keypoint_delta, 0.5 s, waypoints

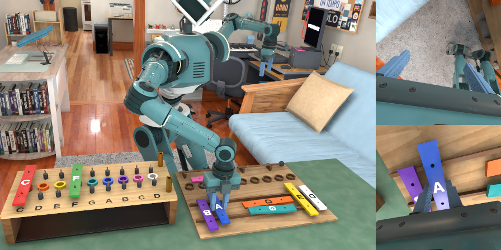R 142 669 860, -1 100 0, 97 0 24, 30. L 428 410 1644, 0 100 0, -51 0 -86, 110. Base. Camera 704, 3 41 91, 100 -6 0

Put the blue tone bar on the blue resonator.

R484456500508500502492500498 B500500500
